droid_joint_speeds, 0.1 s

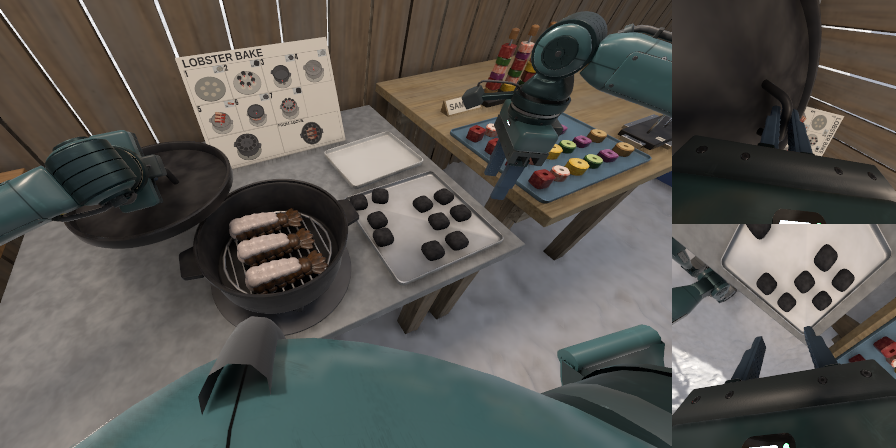R joints 92 76 -86 107 92 -96 -34, 409 -388 204, -1 0 -100, 91 -42 -1, 55. L joints 69 46 -74 112 -155 80 -15, 584 214 203, 80 14 -59, 58 10 81, 12. Torso joints 321. Base. Camera 107 -18 526, 64 -16 -75, -25 -97 0

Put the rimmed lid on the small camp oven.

[-0.01, 0.00, -0.01, 0.00, -0.01, 0.01, 0.00, 0.50, 0.01, -0.51, -0.15, 0.27, -0.19, 0.68, 0.36, 1.00, 0.005, 0.000, 0.000, 0.00]
